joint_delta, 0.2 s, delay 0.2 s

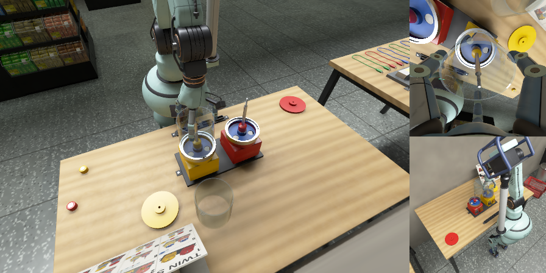R joints 5 5 125 -3 43 87, 356 -46 260, 0 -5 -100, 0 -100 5, 117, tips 0 -68 148, 57 33 147, -57 33 147. Torso joints 291. Base. Camera 793 -185 718, -61 24 -76, 39 92 -3

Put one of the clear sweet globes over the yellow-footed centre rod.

R500509505500486502485t500510501i481490501m519492501 B500500500
